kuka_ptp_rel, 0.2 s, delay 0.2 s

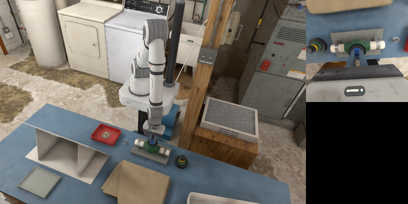R joints -34 32 137 1 11 33, 354 198 105, 1 1 -100, 0 -100 -1, 13. Torso joints 612. Base. Camera 1064 395 1013, -73 -22 -65, -35 94 7

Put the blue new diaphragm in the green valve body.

PTP_REL {A1 0.06, A2 -0.41, A3 0.01, A4 -0.07, A5 0.40, A6 0.01}
GRIP(0.0)
